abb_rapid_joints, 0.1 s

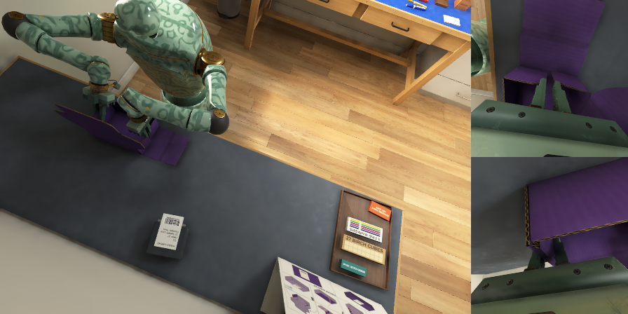R joints 140 38 -110 141 91 -93 134, 515 -125 846, 62 5 -78, -4 100 3, 17. L joints 124 31 -83 111 144 -120 32, 506 101 875, 2 -1 -100, 100 0 2, 14. Torso joints 103. Base. Camera 848 530 1780, -39 -5 -92, -36 93 10
T_ROB_R: MoveAbsJ [139.6,38.1,-109.6,140.8,90.9,-93.2,133.6], vmax, fine, tool0;
T_ROB_R: g_MoveTo 16.7;
T_ROB_L: MoveAbsJ [123.7,31.2,-83.5,110.7,143.9,-120.5,32.1], vmax, fine, tool0;
T_ROB_L: g_MoveTo 14.5;
Set_torso [103.2];
Set_base [0.0,0.0,0.0];

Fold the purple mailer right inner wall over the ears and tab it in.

T_ROB_R: MoveAbsJ [137.7,37.8,-110.8,140.5,88.5,-93.4,133.8], vmax, fine, tool0;
T_ROB_R: g_MoveTo 13.2;
T_ROB_L: MoveAbsJ [122.2,31.2,-83.7,110.8,142.8,-120.1,31.6], vmax, fine, tool0;
T_ROB_L: g_MoveTo 18.3;
Set_torso [102.1];
Set_base [0.1,0.0,0.0];
